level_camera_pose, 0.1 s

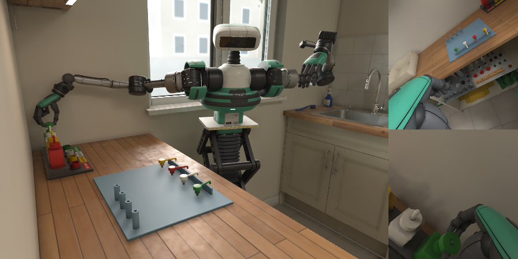R -663 283 1160, -1 100 -1, -77 -1 -63, 31, tips 15 24 124, 23 70 126, 6 70 125, -10 43 56, -22 42 51. L 491 101 1144, 0 100 0, 75 0 66, 96, tips 15 12 123, 21 -106 124, 4 -106 125, -13 -107 122, -28 -104 102. Base. Camera 438, 0 26 97, 100 0 0
R334571540499600499423499437031t500500500i500500500m500500500r500500500l500500500 L623525536500600500575500566096t500500500i500500500m500500500r500500500l500500500 B500500500

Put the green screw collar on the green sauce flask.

R335574540499600499423499437016t501512497i499493499m500494499l501499501
